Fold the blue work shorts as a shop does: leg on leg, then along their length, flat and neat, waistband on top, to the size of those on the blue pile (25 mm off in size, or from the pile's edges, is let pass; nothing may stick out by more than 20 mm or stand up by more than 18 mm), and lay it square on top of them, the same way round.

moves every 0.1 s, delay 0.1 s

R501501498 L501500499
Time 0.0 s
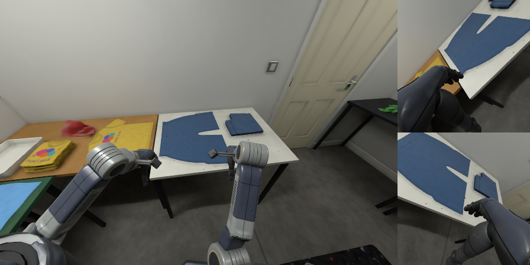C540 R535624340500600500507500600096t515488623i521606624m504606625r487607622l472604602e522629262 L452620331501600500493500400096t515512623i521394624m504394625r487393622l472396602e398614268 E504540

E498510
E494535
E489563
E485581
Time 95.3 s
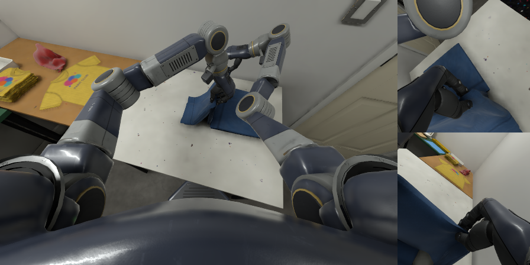C563 R532613390469595508409468526003t516533624i521551626m505551626r487548622l472549610e545591314 L519613342469595509409468526002t516467625i521450626m508451626r487453622l472451609e442574320 E500563

R511499496 L511500496500500499500
R512500496500500499500 L513500496500500498500
R513500495500500498500 L514500496
R514500495 L513500496500500499500e510496501
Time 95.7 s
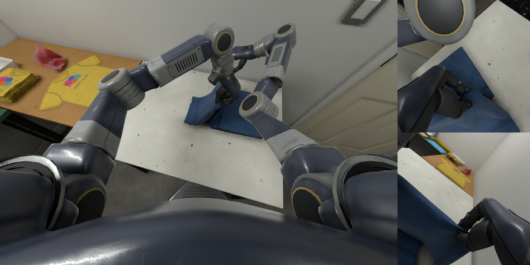C563 R538613389471595508408470526003t516533624i521551626m505551626r487548622l472549610e548591314 L524613341471595507408470526002t516467625i521450626m508451626r487453622l472451609e446574320 E500563

R515500495500500498500 L514501495500500498500
R515500495 L515501495
R515501495500499498500 L515501494500500498500
R515501495 L515501494500500498500
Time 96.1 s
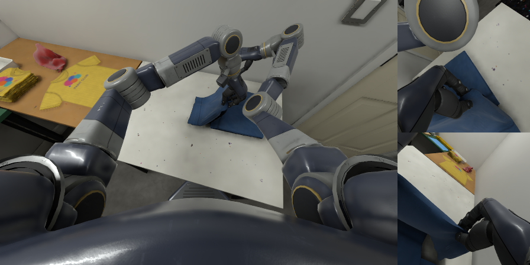C563 R544614387473596508407472525003t516533624i521551626m505551626r487548622l472549610e551591314 L531614339473596507408472526002t516467625i521450626m508451626r487453622l472451609e450574320 E500563

R514501494499500498500 L514502495499500498500
R514502494 L514502495499500498500
R514503495500500498500 L514503495500500498500
R512503495500500498500 L513503495500500498500
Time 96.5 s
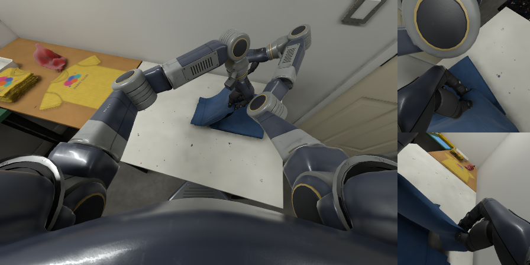C563 R551615385475597507407474525003t516533624i521551626m505551626r487548622l472549610e555591314 L538615337476597506407475526002t516467625i521450626m508451626r487453622l472451609e455575320 E500563

R512502495499500498500 L512503495500500498500
R511502495499500498500 L510503495
R510502495500500498500 L510503496500499498500
R509503496 L509503496
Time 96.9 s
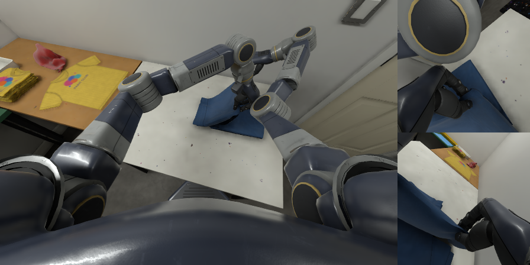C563 R557617384478597506406477525003t516533624i521551626m505550626r487548622l472549610e557591314 L543617336478597506406477526002t516467625i521450626m508451626r487453622l472451609e459576319 E500563

R507502497500500499500 L507502496500500499500
R505502497 L506502497
R505501497500500499500 L505501497500500499500
L502500498
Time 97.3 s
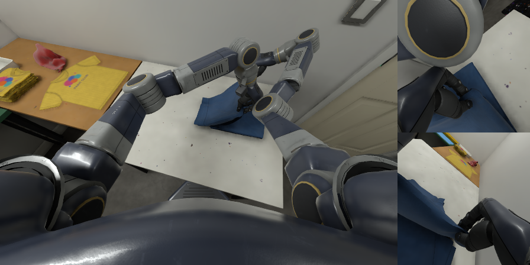C563 R560618383479598506406478525003t516533624i521551626m505550626r487548622l472549610e559592313 L547618335479598505406478526002t516467625i521450626m508451626r487453622l472451609e462576318 E500563

R500499498
hold
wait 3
R500501498500500499500 L500501498500500499500
R501503498 L501503497
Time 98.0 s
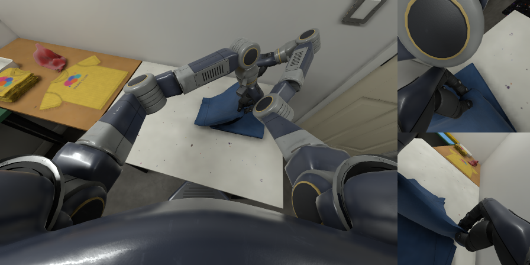C563 R561619382479598506406479525003t516533624i521551626m505550626r487548622l472549610e560592313 L547619335480598505406479526002t516467625i521450626m508451626r487453622l472451609e462577318 E500563

R502504497500500498500 L502505497499500499500e501499500
R502505497 L503505497e502501499
R503506497499500498500 L503506497500500498500e501504499
R504507496 L503508496500500498500
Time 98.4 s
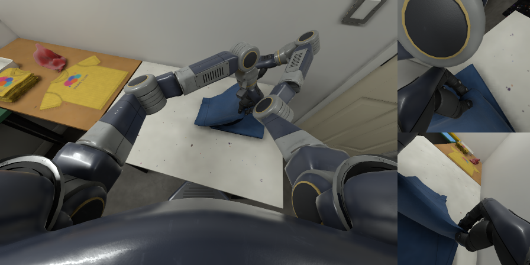C563 R562621382482598506405481525003t516533624i521551626m505550626r487548622l472549610e560593313 L549621334481598504405480526002t516467625i521450626m508451626r487453622l472451609e462577318 E500563

R504507496500500498500 L504508497500500497500
R504508496500500498500 L505508496
R505508496499501497500 L506509496499500498500
R506509496499501497500 L506510496499500497500
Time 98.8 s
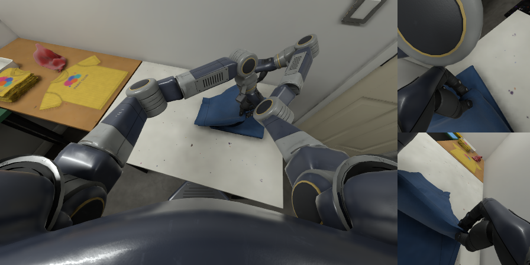C563 R564625381484599505405483526003t516533625i521551626m505550626r487548622l472549610e561595312 L551625333484599504405484526002t516467625i521449626m508451626r487453622l472451609e462580317 E500563

R507510496499500497500 L506510496500500497500
R507510496499500497500 L507510496500500497500
R508510496 L508510496
R508510496500500499500 L509510496500500498500
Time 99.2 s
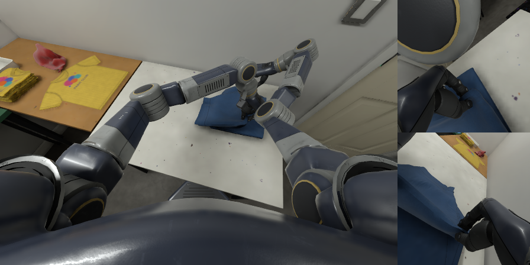C563 R568630380488599503404488527003t516533625i521551626m505550626r487548622l472549610e562596311 L554630332488599503404488527002t516467625i521449626m508451626r487453622l472451609e464583316 E500563

R509510496500500498500 L509510496
R509510496 L509510497500500498500
R509510496500500499500 L509510496
R509509496499500498500 L509510496500500499500
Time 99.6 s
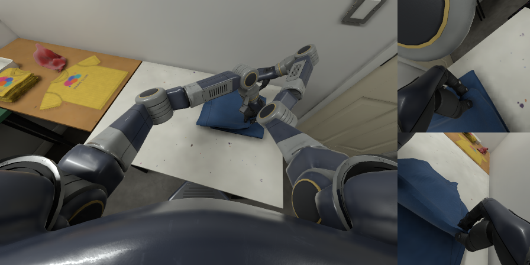C563 R572635379490599503404490527003t516533625i521551626m505550626r487548622l472549610e564597310 L559635331490599503404490527002t516467625i521449626m508451626r487453622l472451609e467586314 E500563

R509508496 L509509496500500499500
R509508496 L509508496500500498500
R508508496500500499500 L508507497
R508507496 L507507496500500499500
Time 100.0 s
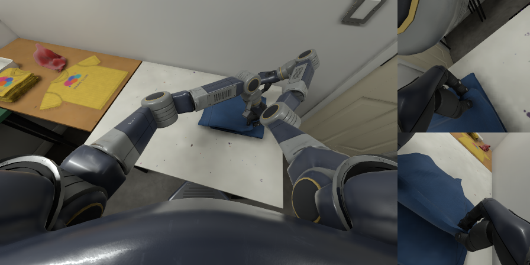C563 R576639377492600502404491527003t516532625i521551626m505550626r487548622l472549610e567597309 L563639330492600502404491527002t516467625i521449626m508451626r487453622l472451609e471587312 E500563

R507505497500500499500 L507506496
R506504497500500498500 L506506497499500499500
R505504497 L505504497
R504503497t503535484 L504503497500500499500
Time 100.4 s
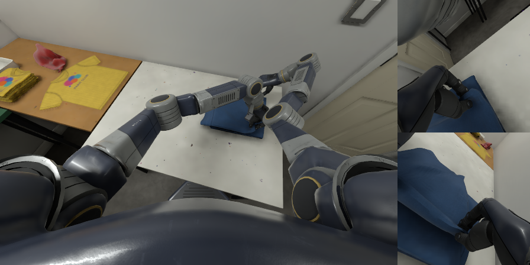C563 R580642376493600502404493527003t516532625i521551626m505550626r487548622l472549610e569597309 L567642329493600502404493527002t516467625i521449626m508451626r487453622l472451609e474588311 E500563

R502501498 L502501498
L500500499
hold
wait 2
R501500498 L501500498
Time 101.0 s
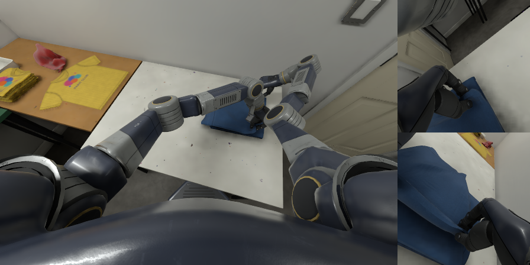C563 R581643376494600502404493527003t516532625i521551626m505550626r487548622l472549610e570598308 L568643328493600502404493527002t516467625i521449626m508451626r487453622l472451609e475588310 E500563

R502500498500500500500 L502501498
R503501497500500501500 L503502498501500501500
R504501497 L504502497
R505502497501500501500 L505502497500500501500
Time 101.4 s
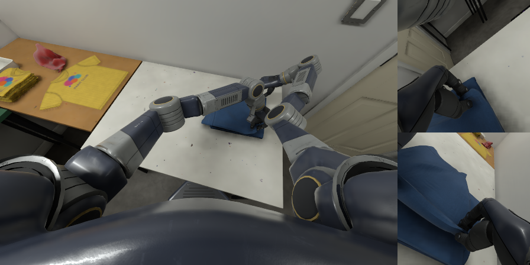C563 R582644376493600502404493527003t516532625i521551626m505550626r487548622l472549610e571597308 L569644328493600502404492527002t516467625i521449626m508451626r487453622l472451609e477588310 E500563

R506502496501500501500 L505502497500499501500
R506502496500500502500 L506503496501500501500
R506502496 L506502496501500501500
R507502496500500501500 L507502497500500502500
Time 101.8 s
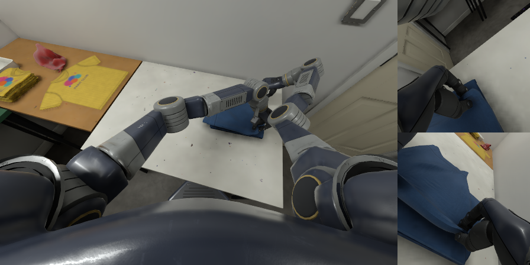C563 R585645375490599503404490526003t516532625i521551626m505550626r487548622l472549610e574596308 L572645327491600503404490527002t516467625i521449626m508451626r487453622l472451609e480587308 E500563

R507502497500500501500 L507502497500500502500
R507502497500500502500 L507502496501500502500
R507502496 L506502497
R507502496500501501500 L505502497500500501500
